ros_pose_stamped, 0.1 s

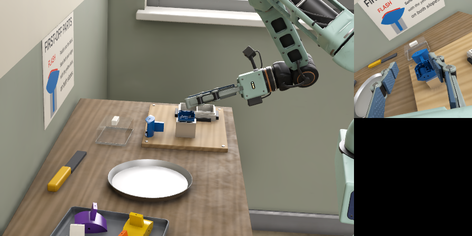R 447 -280 937, 92 17 -35, 9 -97 -24, 73. Base. Camera 215 1124 1427, 18 -92 -36, -98 -21 5
pose: {position: {x: 0.4470, y: -0.2804, z: 0.9365}, orientation: {x: -0.820, y: 0.032, z: -0.557, w: 0.125}}
gripper: {position: 0.0729}
base: {forward: 0.0000, left: 0.0000, turn_left: 0.000}

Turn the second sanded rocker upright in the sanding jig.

pose: {position: {x: 0.4162, y: -0.2987, z: 0.9225}, orientation: {x: -0.821, y: -0.053, z: -0.563, w: 0.071}}
gripper: {position: 0.0845}
base: {forward: -0.0001, left: -0.0002, turn_left: 0.000}
